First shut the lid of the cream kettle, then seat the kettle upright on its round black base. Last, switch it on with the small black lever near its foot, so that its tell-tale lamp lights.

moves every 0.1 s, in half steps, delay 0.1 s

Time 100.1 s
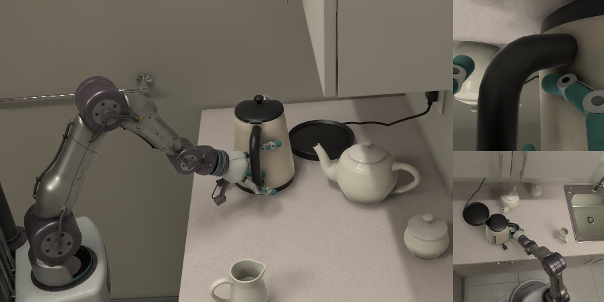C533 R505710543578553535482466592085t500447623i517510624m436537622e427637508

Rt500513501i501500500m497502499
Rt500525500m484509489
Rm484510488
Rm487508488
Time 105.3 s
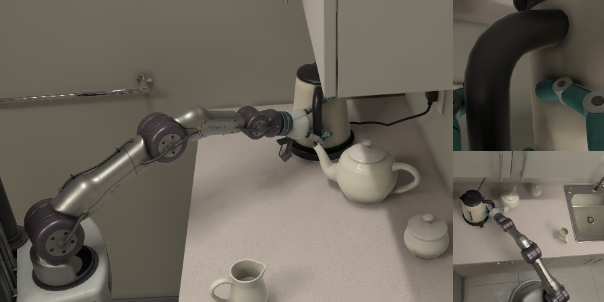C533 R545703579580539545472458586066t500477622i512507619m429541617e450669525

R492504500502498499500
R492504500500498500500
R492504500500498500500
R494504500500498500500t500488503i505503504m489506489
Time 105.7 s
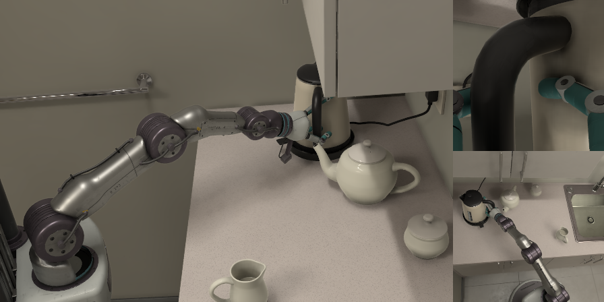C533 R545704579580540545471460587070t500479621i515508620m425543614e450669525

R494506500498498501500t500482504i504502504m488507488
Rt500486503m489506488
Rt500499500i506503504
Rt500507498i509505504m497502496
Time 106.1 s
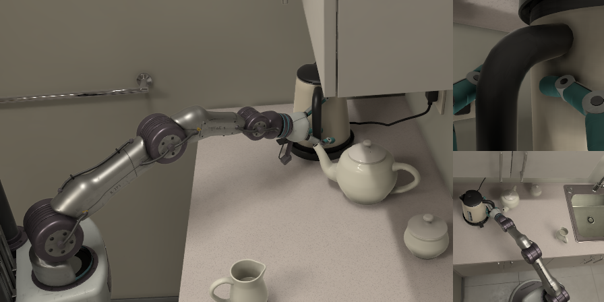C533 R545705578579541545471461587086t500463625i515509622m418547607e450670525

R494498502i512507504m500500499
hold
Rt500502500i504502500m501500501
Rt500490500i494497500m497502497
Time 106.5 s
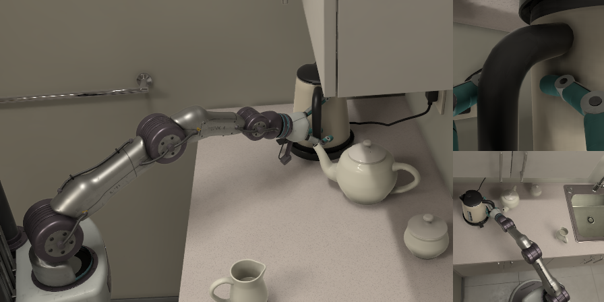C533 R544704578579541545470462587080t500471623i516509623m420546609e450670525

Rt500482500i492496501m501500501
Ri494496501
R498504501499498498500i495497500m501499501
Rt500497500
